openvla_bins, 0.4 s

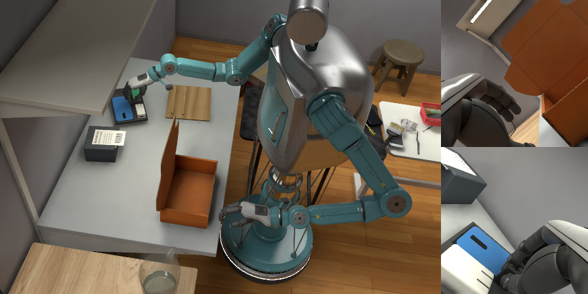R -368 -194 1788, -37 69 62, -89 -7 -45, 0, tips 15 38 124, 21 53 125, 5 54 125. L 28 233 1373, -74 44 51, 67 53 51, 45, tips 15 -17 124, 21 -77 125, 4 -76 125. Base. Camera 2054, 10 -68 -73

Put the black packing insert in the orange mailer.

133 91 89 128 131 131 0 128 128 128 128 128 128 128 128 128 128 128 128 128 128 128 120 128 128 128 128 128 128 128 128 128 128 128 128
